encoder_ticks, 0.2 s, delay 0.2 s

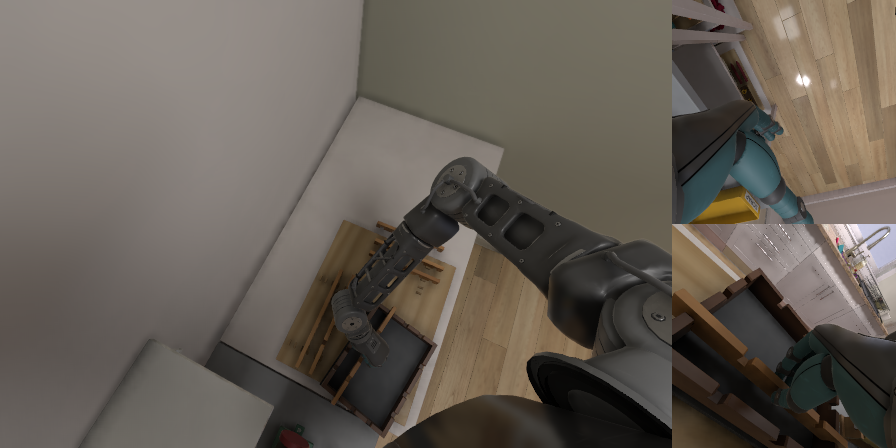R joints 52 23 -125 93 88 -53 -135, 143 -89 68, -5 27 -96, -95 -32 -4, 6, tips 16 37 125, 24 58 125, 7 58 125, -10 43 57. L joints -53 16 -68 88 -33 -92 43, -337 128 158, -62 72 -32, -32 13 94, 96, tips 15 12 123, 21 -106 124, 4 -106 125, -13 -107 122. Torso joints 681. Base. Head -35 69. Camera 206 -32 969, 30 -21 -93, -57 -82 0
2642,2315,622,3108,3049,1442,516,6,16,37,125,24,58,125,7,58,125,-10,43,57,1440,2232,1273,3044,1672,998,2539,96,15,12,123,21,-106,124,4,-106,125,-13,-107,122,681,0,0,2048,1652,2828

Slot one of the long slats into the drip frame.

2629,2308,625,3086,3051,1445,504,4,16,37,125,24,58,126,6,58,126,-10,43,57,1439,2233,1273,3045,1672,998,2539,96,15,12,123,21,-106,124,4,-106,125,-13,-107,122,681,0,0,2048,1654,2828
